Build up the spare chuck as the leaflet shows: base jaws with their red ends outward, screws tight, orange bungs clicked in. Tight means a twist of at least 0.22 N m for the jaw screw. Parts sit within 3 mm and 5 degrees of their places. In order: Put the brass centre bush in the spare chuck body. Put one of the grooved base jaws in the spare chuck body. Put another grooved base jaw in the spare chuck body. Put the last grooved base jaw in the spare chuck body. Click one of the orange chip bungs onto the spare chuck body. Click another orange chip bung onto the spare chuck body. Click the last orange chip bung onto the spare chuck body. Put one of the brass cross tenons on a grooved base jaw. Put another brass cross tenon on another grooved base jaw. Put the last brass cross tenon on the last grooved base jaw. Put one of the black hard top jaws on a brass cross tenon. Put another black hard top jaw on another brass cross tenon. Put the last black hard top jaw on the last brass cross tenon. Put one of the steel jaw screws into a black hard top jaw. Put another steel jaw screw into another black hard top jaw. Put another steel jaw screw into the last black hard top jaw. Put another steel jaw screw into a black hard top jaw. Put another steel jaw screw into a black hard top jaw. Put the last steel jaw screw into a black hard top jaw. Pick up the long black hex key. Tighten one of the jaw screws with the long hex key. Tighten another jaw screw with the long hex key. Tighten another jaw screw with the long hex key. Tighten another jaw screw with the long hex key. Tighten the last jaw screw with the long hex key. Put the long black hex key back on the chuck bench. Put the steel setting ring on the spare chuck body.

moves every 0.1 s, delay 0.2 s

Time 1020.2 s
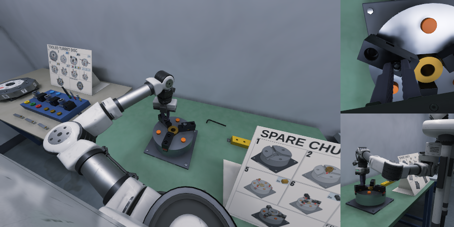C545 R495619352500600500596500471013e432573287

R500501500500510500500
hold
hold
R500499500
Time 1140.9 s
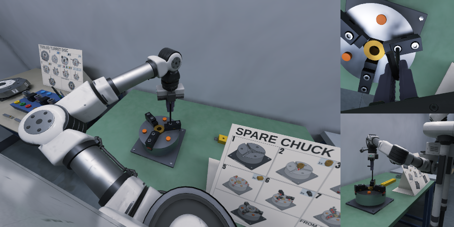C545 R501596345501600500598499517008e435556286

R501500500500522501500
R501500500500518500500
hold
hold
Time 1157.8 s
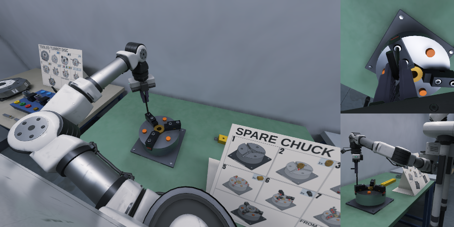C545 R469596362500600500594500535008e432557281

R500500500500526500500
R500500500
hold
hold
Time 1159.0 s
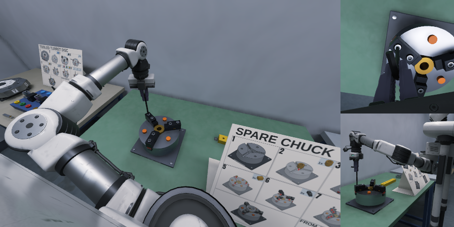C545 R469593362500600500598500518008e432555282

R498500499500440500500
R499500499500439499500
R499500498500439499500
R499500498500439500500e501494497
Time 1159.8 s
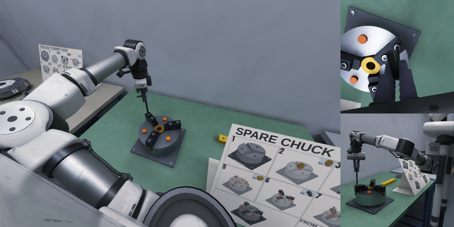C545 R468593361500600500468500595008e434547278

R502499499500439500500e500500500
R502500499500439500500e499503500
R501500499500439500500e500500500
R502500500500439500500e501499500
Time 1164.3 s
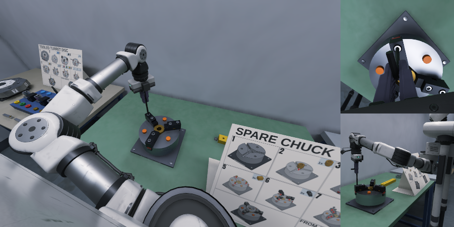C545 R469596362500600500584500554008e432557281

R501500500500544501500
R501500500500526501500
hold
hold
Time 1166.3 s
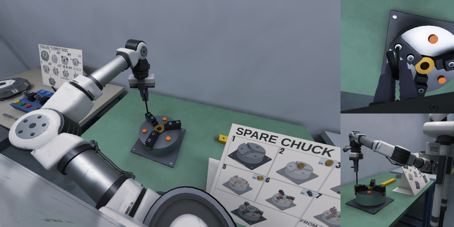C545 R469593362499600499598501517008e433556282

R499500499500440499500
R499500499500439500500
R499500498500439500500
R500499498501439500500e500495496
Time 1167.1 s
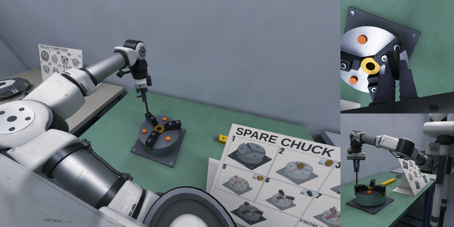C545 R468593361500600500467500595008e434547278

R501500499500439500500e499501499
R502500499500439500500
R502500499500439500500e500501501
R502499500500439500500
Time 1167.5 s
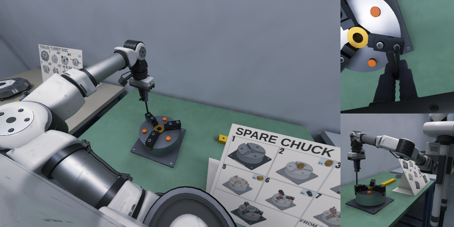C545 R469593361500600500407500537008e434547277

R502500501500439500500e499504502
R501500501500439500500e500502502
R502500501500440500500e500502502
R501500501500439500500e501500502
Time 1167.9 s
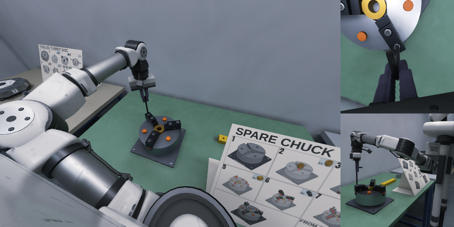C545 R470594361500600500412500452008e434547278

R501500501500439500500e502498501
R500500502500440500500e500503502
R501500502500447500500
R501501501500456500500
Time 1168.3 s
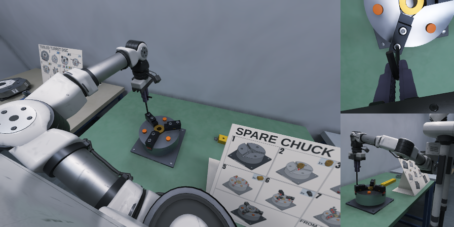C545 R470593361500600500479500402008e434547278

R500503500500473500500
R499503500
R499504500
R500504500500500500500
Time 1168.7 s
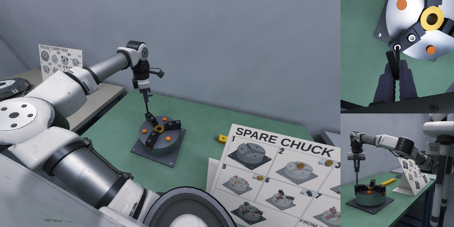C545 R470594362500600500531500405008e435545278

R500504500
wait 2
R500501501
R501498501
hold
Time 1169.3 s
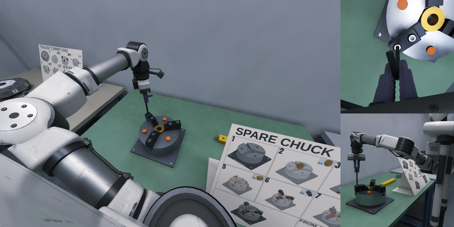C545 R470595362500600500531500405008e435546278

R500500500
R500503500
R500504500
R500503500
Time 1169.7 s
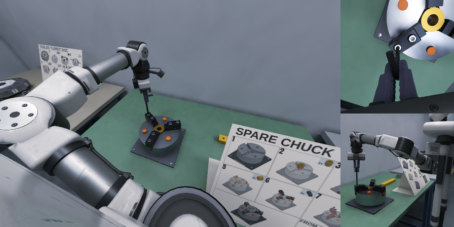C545 R470594362500600500531500405008e435545279

hold
hold
hold
R500500500500516500500
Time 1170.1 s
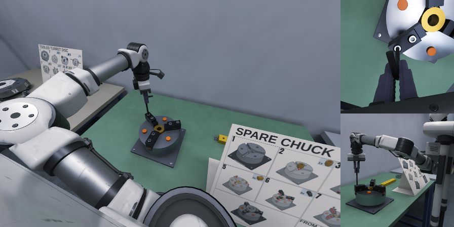C545 R470596362500600500531500405008e435546279

R500501499500533500500e495513502
R500501499501547500500
R499501499501555500500
R499501499500558500500
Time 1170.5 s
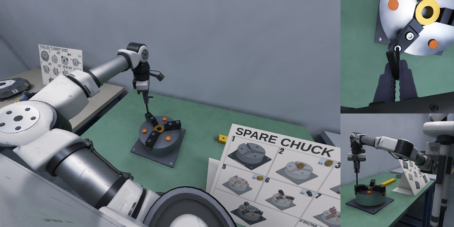C545 R470596362500600500501500400008e434548279

R499501499500559500500
R498501499501559500500
R498501499501559500500
R498501500501559500500e499502499
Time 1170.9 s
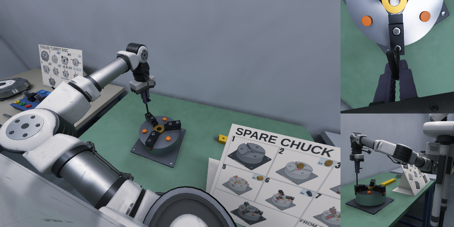C545 R470596361500600500427500431008e432554280

R498501500500559501500
R498500501500559501500
R498500501501559501500e500498499
R498500501500559500500e500495497
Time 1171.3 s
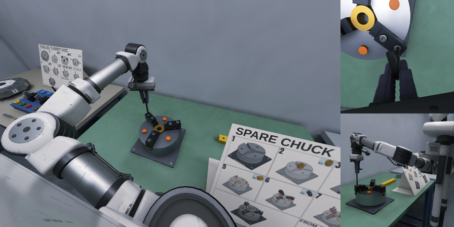C545 R469596361500600500400500508008e431556280

R498500501501559500500
R498500502500559500500e500500500
R499500502500559501500e502496501
R499500502500559501500
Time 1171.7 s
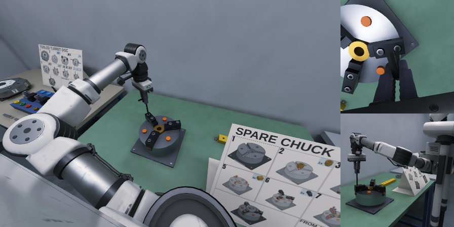C545 R469596361501600500440500580008e431557280

R500500502501558501500e501500502
R500500502500552500500e501495500
R500500502500543500500
R500500501500525501500
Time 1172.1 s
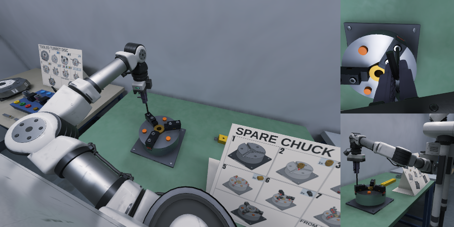C545 R469596362501600500518500598008e431557281

R500500501501510501500
hold
R499500500
R499500500500501500500
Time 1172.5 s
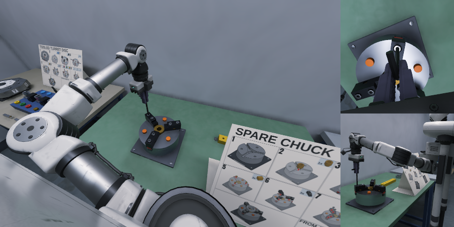C545 R469596362500600500548500588008e432557281

R500500501500511500500
R500500501500520501500
R500500501501517501500
hold
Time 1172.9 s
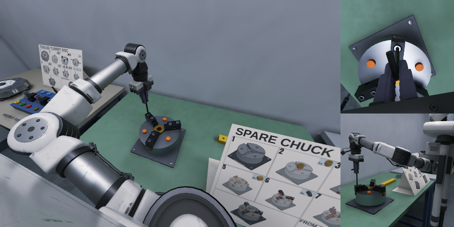C545 R469596362501600499556500583008e431558281

hold
hold
R500500501500511501500e501495498
R500500501500521501500e503488498
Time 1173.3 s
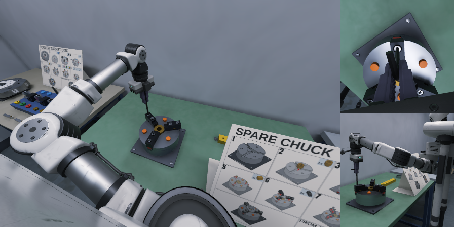C545 R469596362501600500565500576008e431559282

R500500501501517501500
R500500500501507500500
hold
hold
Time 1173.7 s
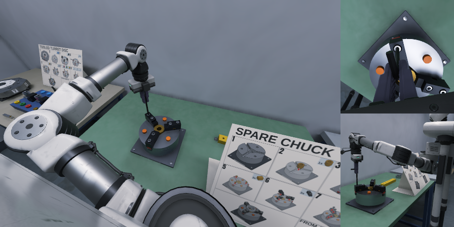C545 R469596362500600500579500562008e432556281

R500500501500517501500
R501500501500532501500
R500500501500526500500
R500500500500511500500
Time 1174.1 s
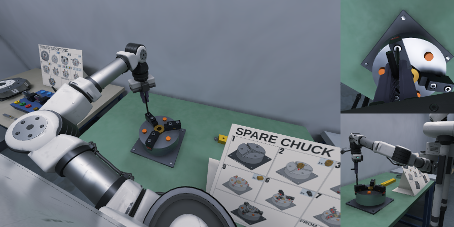C545 R469596362500600499587500549008e432556281

hold
R500500500500502501500
hold
R500499500500501501500
R499499500500497500500
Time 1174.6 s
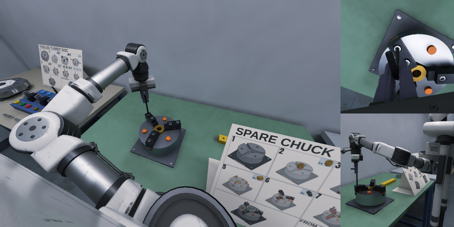C545 R469596362500600500594500535008e432558282

R499497500500493500500
R499492500500490501500
R500485499500488501500
R501482499500480500500e505483498
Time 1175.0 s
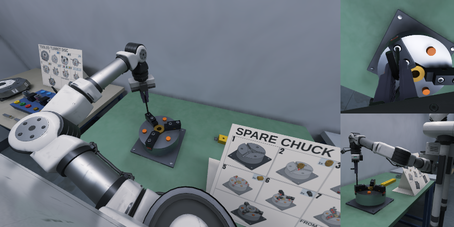C545 R469596362501600500591499541008e432557282

R502481498500469500500
R502484498500457500500
R503487497500448500500
R503491498500443500500e503489496
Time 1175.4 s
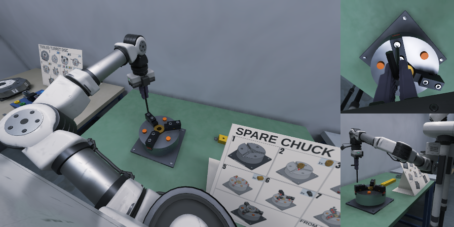C545 R470588362500600500572500569008e434551281

R502493498500442500500e501495498
R501496498500442499500e500497498
R501498498500442500500e499501498
R501500498500442500500
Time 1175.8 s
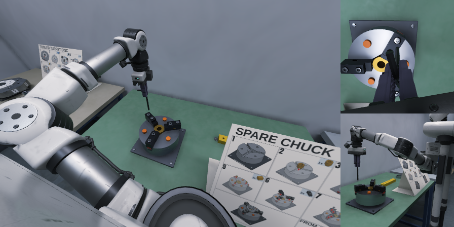C545 R470585361500600500500500600008e435546280

R501501499500442500500e498503499
R500502499501442500500
R501504498500442500500e498503499
R501504498500441500500e498504500
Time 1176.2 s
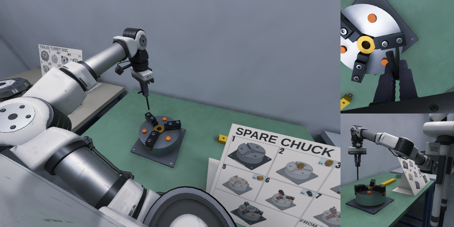C545 R471585360500600500426500567008e435546279

R501505499500441500500e500500499
R501505499500442500500e499501499
R501504498500442500500e499500499
R502504498500442500500e498503500
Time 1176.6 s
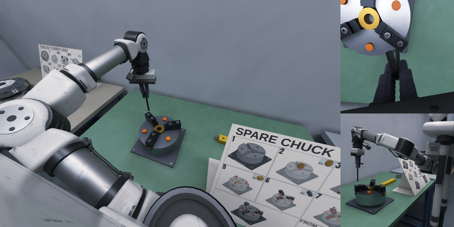C545 R471587360500600500400500491008e434546278

R502504498500442500500e499502499
R503503498500442500500e501497498
R503502498500445500500e500500499
R503501497500456500500e498504500
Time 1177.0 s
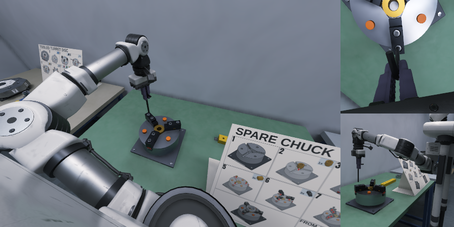C545 R472589359500600500439500420008e434547278

R502500498500470500500
R501500499500484500500
hold
R500500500
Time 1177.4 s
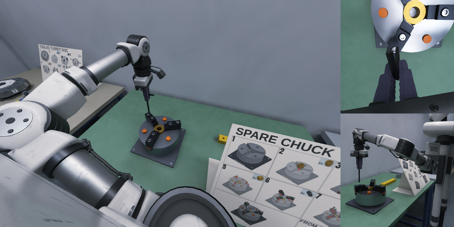C545 R473589358500600500491500400008e434547278

hold
hold
R503501497
R506502493
R508504490
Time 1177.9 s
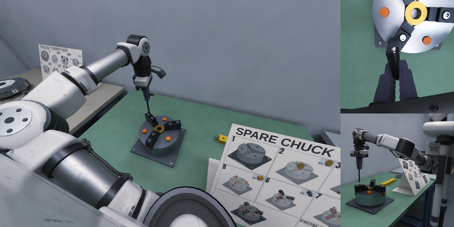C545 R473589358500600500493500400008e434547278

R508505489
R506507492499500499500
R503507496
hold
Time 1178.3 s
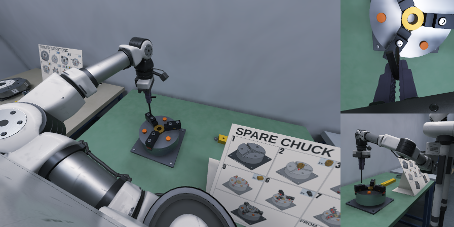C545 R476591355500600500493500400008e433547276

hold
hold
hold
hold
R500501500
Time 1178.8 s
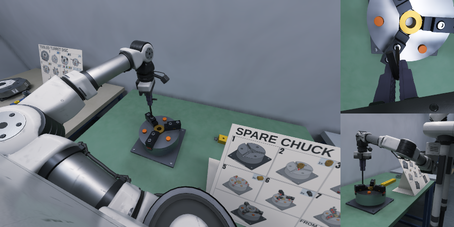C545 R477592354501600499493499400008e432548275

hold
R500503500
R500503500
R500504500
R500504500
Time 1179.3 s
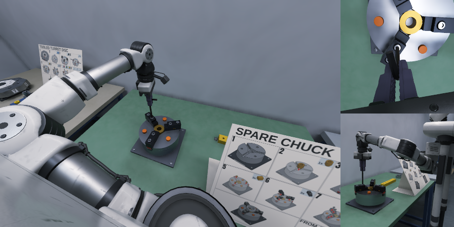C545 R477593354500600499493499400008e432548275

hold
hold
hold
R500500500500515501500
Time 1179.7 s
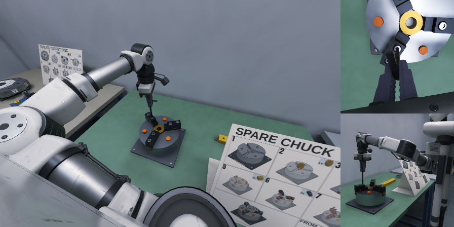C545 R477595354501600499493499400008e432548275

R500501499500531501500
R499501499500545500500
R498501499500552500500
R498501499500556500500
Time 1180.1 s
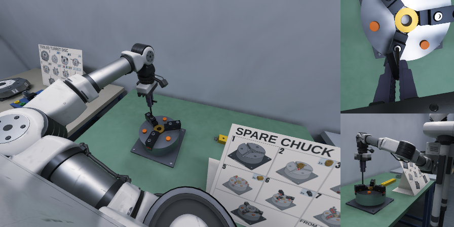C545 R477595353500600499465499406008e432550276

R498501499501557500500e497508500
R498501499500557500500e498502498
R498501500500556500500
R498501500500556501500e500499499
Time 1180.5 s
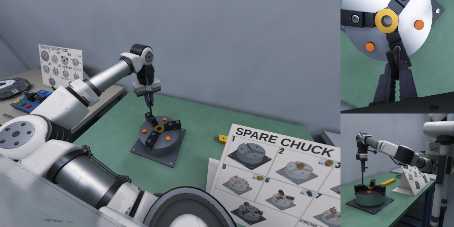C545 R476595353500600499409500459008e430556277

R498500501500557500500e500498498
R497500501500557500500e499502499
R498500501500557500500e500498498
R498500501501557501500
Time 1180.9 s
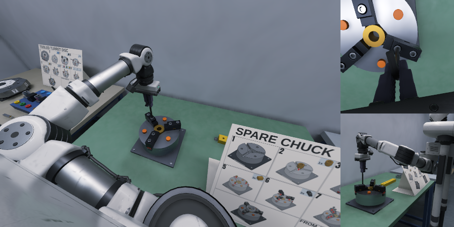C545 R475595353500600499407500538008e430555277

R499500502501557501500e500498499
R499500502500556501500e501497500
R499500502500556500500
R500500502500557500500e501497500
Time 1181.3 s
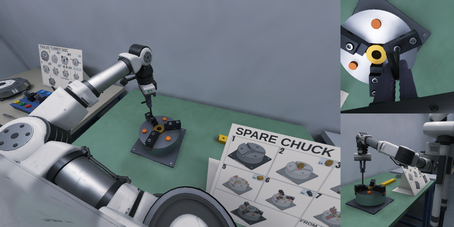C545 R475595354500600500464500593008e430556277

R500500502500557501500
R500500502500557501500e500504503
R501500502500557500500e501499501
R501500502500556500500
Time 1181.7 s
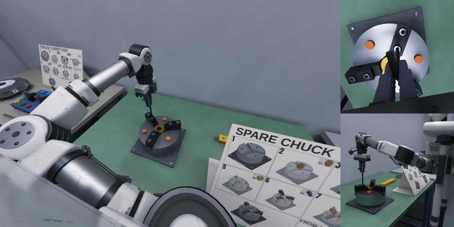C545 R475595354500600500542500591008e430556277

R501500501501556501500e500501501
R501500500501557501500e501496499
R501500500500556501500
R501500500500549501500
